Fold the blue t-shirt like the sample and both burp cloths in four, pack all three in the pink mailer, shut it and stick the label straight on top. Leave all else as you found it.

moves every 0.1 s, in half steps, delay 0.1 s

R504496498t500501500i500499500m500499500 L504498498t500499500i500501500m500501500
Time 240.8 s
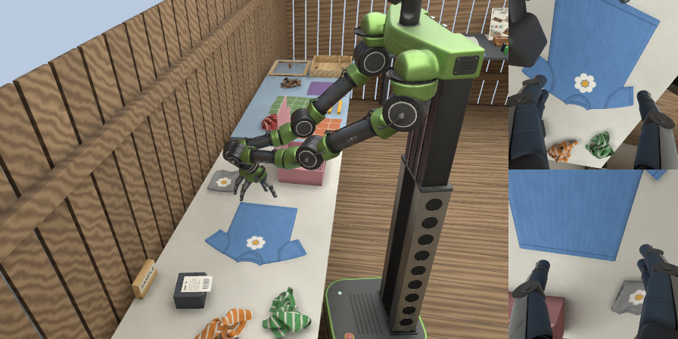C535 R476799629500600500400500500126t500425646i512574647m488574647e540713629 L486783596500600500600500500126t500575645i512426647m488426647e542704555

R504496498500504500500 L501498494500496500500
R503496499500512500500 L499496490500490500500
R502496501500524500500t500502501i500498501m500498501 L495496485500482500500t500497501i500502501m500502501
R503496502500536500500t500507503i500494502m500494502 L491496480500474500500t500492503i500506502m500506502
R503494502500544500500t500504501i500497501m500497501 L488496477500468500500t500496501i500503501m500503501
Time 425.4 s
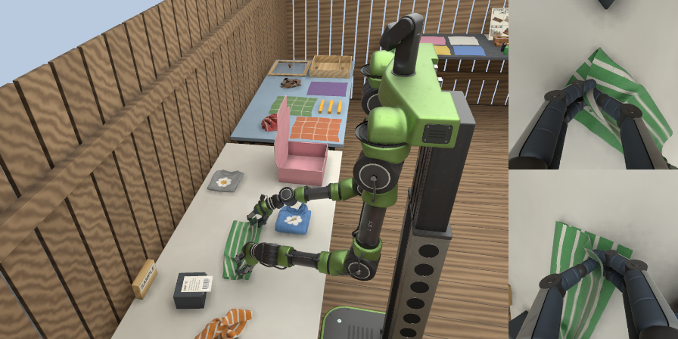C535 R478829601452587513587545521000t500498641i512505644m488506645e600760580 L463828532451586513454463581000t500499643i512496647m488497647e572760474

hold
hold
R504498498498498496500i500487494 L501498498498500496500t500481488m500520489
R505496499496500491500t500506497i500494497m500492496 L502498497498500492500t500491494i500512493m500511493
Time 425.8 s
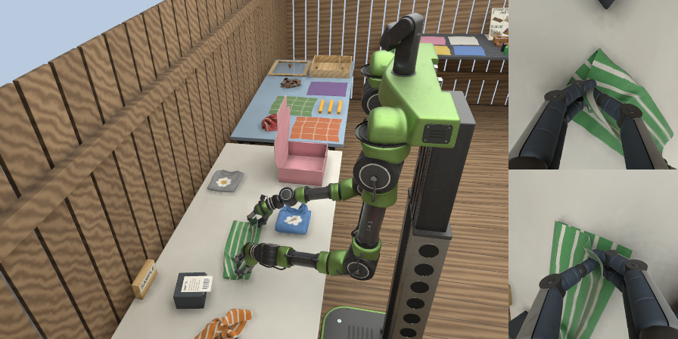C535 R478829601452587512587545521000t500498641i512506644m488506645e600760580 L463828532452587513454463581000t500499643i512496647m488497647e572760475

R505496499497500486500t500490503i500508501m500506500 L503496495496500488500t500510500i500494498m500493498
R506496501498500485500t500479504i500517502m500516501 L506496494497500486500t500520502i500484500m500484500
R507498500496500484500t500477504i500518502m500518501 L506496494497500486500t500527504i500484500m500484500
R509498501496500484500 L506498494497500486500t500525504i500481501m500482501
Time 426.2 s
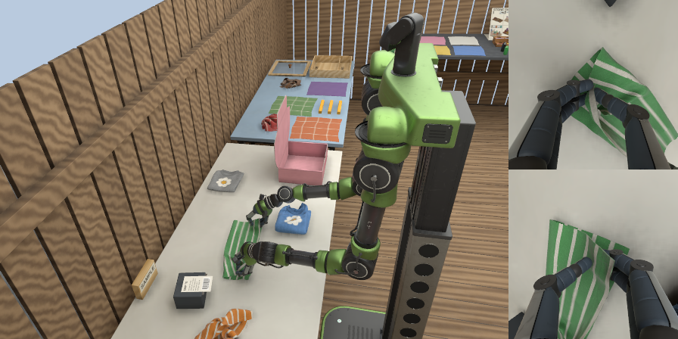C535 R479829601458590511590539521013t500485644i512516646m488515646e599760581 L463828531457590511452467582006t500511643i512488646m488488646e571760475

R509498501495500485500t500494501i500505501m500506501 L505498496497500486500t500511501i500490500m500490500
R509498501495500485500 L503496495497500486500t500502500i500496500m500495500
R507498500495500485500 L504496493497500486500
R507498500496500484500 L506496494497500486500t500498500
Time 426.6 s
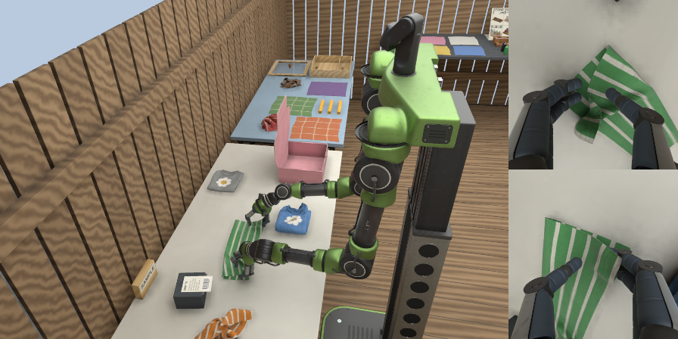C535 R480829601467594508593531520032t500475645i512524647m488524647e596760581 L464828530466593509450473582034t500526646i512476647m488476646e568760476

R507498500496500484500m500501500 L506498494497500486500
R509496501498500485500 L506498494497500486500
R511496502498500487500 L507496492496500488500
R515496502497500489500 L510496492496500491500
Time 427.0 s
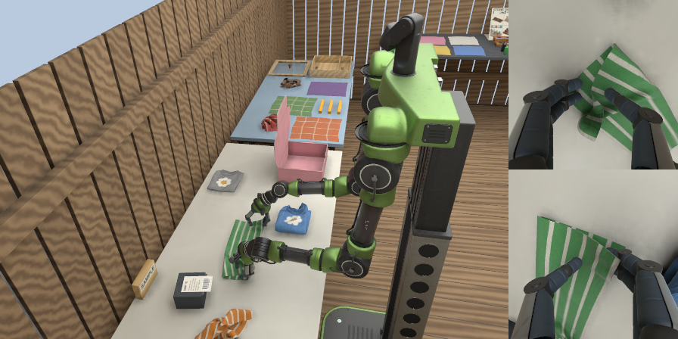C535 R481829601476597506596522519032t500475645i512524647m488524647e594760582 L465828529473596507448479583032t500525646i512476646m488476646e567760477

R523496500497500489500 L517494487496500491500
R531494500497500489500m500499500 L521492485497500489500
R528486500496500491500 L518484485497500489500
R519476500498498492500 L512476491
